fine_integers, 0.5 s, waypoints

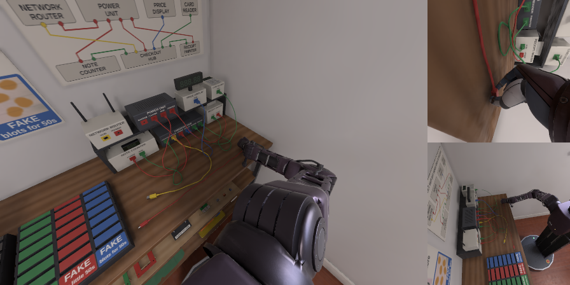R 300 -637 10, -13 -70 -70, 98 -19 0, 8, tips 12 25 105, 13 55 106, 5 36 63, -8 34 56, -18 32 50. Base. Head -52 45. Camera 99 -67 622, 44 -56 -71, -79 -61 0
30019,-63672,1040,19430,16021,-8063,760,1191,2521,10462,1252,5453,10550,518,3629,6263,-848,3371,5595,-1832,3228,4977,0,0,0,-9084,7844

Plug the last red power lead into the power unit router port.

29973,-63683,936,19437,16029,-8063,0,1246,3353,10426,1388,4444,10518,509,3642,6303,-851,3380,5627,-1811,3221,4970,2,1,-2,-9062,7845
